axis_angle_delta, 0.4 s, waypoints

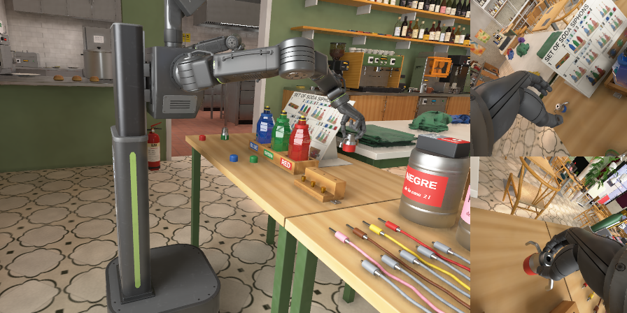R 604 -343 909, 0 -1 -100, 70 -72 1, 26, tips 13 18 104, 20 57 105, 5 57 105, -8 34 49, -18 33 44. L 512 281 1063, 0 0 -100, -95 30 0, 50, tips 13 -8 105, 20 -70 105, 5 -71 105, -8 -34 55, -18 -33 50. Base. Camera -216 -1160 1123, 40 87 -28, 91 -40 5

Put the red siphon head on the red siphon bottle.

right position: -2.6 3.1 4.5; rotation: 0.01 0.03 1.00 18.7; gripper: 1.2; thumb: 0.1 1.7 -0.4; index: -0.1 -0.8 -0.2; middle: 0.0 -0.9 -0.3; ring: 0.0 0.0 0.0; little: 0.0 0.0 -0.1
left position: 0.0 0.0 0.0; rotation: 0.35 0.62 -0.70 0.1; thumb: 0.0 -0.1 0.0; index: 0.1 0.0 0.0; middle: 0.0 0.1 0.0; ring: 0.0 0.0 0.0; little: 0.1 0.0 -0.1
base: 0.0 0.0 0.0
